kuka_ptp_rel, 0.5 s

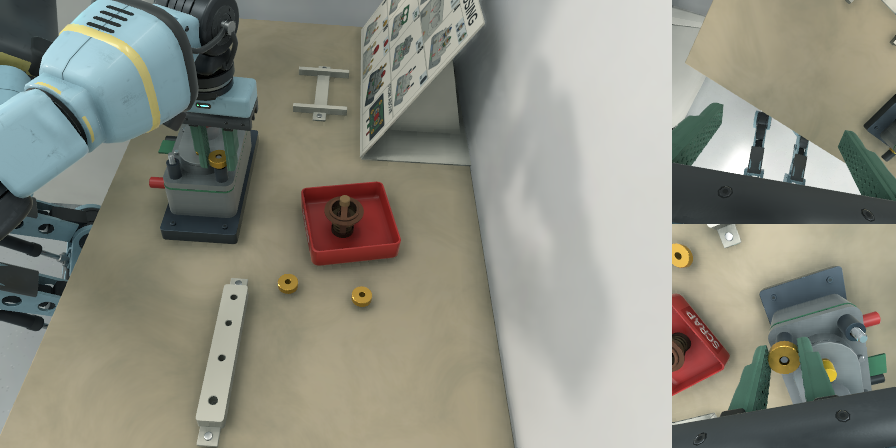R joints 18 119 38 119 122 -91 159, 406 -344 127, 1 0 -100, -90 44 -1, 26. L joints 155 20 -79 85 -62 112 -107, 471 82 233, 0 0 -100, 0 -100 0, 110. Torso joints 273. Base. Camera 337 -944 661, 26 61 -75, 94 -33 5

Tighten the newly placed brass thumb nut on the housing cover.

R: PTP_REL {A1 -5.93, A2 -2.93, A3 8.00, A4 -0.18, A5 -1.86, A6 -3.87, A7 -54.00}
R: GRIP(41.2)
L: PTP_REL {A1 0.05, A2 -0.04, A3 0.01, A4 -0.08, A5 0.01, A6 0.05, A7 -0.02}
